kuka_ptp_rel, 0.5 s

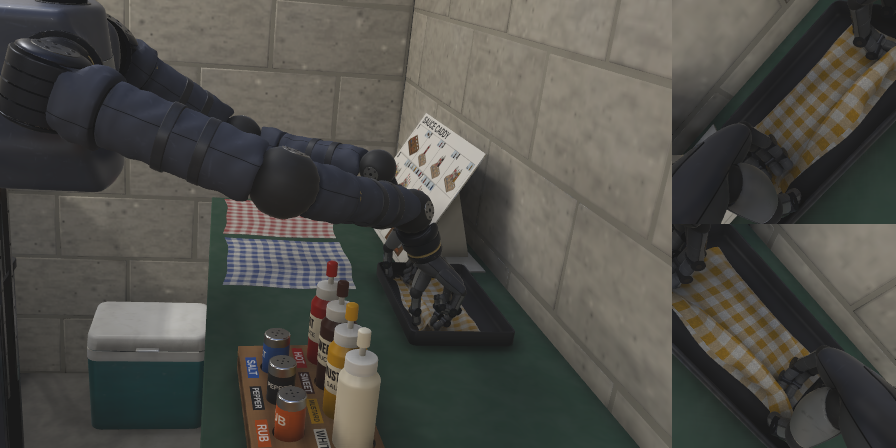R joints 74 15 -96 57 65 -52 39, 668 -76 26, -19 -4 -98, 96 21 -19, 22, tips 15 29 123, 23 66 125, 6 67 125, -10 40 65, -21 39 59. L joints 54 19 -55 63 40 -67 24, 661 127 26, -19 3 -98, -96 20 19, 23, tips 15 -29 124, 21 -66 125, 4 -67 125, -13 -65 121, -28 -67 109. Torso joints 784. Base. Camera 300 -1231 605, 15 93 -33, 99 -13 9

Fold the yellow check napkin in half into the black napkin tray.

R: PTP_REL {A1 0.03, A2 0.60, A3 -0.11, A4 1.51, A5 -0.65, A6 -0.30, A7 1.10}
R: GRIP(21.1)
R: SET_thumb({thumb_x -0.9, thumb_y -5.0, thumb_z 1.7})
R: SET_index({index_x 0.0, index_y 1.0, index_z 1.3})
R: SET_middle({middle_x 0.0, middle_y -0.5, middle_z 2.1})
R: SET_ring({ring_x 0.1, ring_y -0.5, ring_z 2.1})
R: SET_little({little_x 0.1, little_y 0.0, little_z 1.6})
L: PTP_REL {A1 -0.40, A2 0.44, A3 -0.01, A4 1.30, A5 -0.23, A6 -0.46, A7 0.63}
L: GRIP(15.1)
L: SET_thumb({thumb_x -0.5, thumb_y 0.1, thumb_z 1.0})
L: SET_index({index_x 0.0, index_y 0.0, index_z 0.6})
L: SET_middle({middle_x -0.7, middle_y 3.4, middle_z 0.6})
L: SET_ring({ring_x 0.0, ring_y -2.3, ring_z 0.0})
L: SET_little({little_x -0.3, little_y -2.9, little_z 0.0})
